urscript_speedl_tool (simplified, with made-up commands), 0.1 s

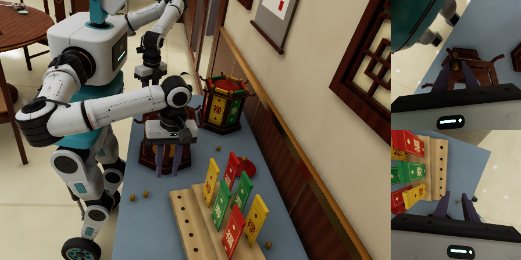R 0 562 578, 0 100 0, -97 0 -24, 35. L -106 593 1004, 0 100 0, 65 0 76, 34. Base. Camera 834, 8 57 82, 99 -15 0

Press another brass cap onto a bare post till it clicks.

right: speedl(in_tool([0.000, 0.000, 0.000, 0.00, 0.00, 0.00]), a=5)
right: rq_move(186)
left: speedl(in_tool([0.017, 0.038, -0.152, 0.04, -0.05, -0.13]), a=5)
left: rq_move(186)
set_base([0.000, 0.000, 0.00])
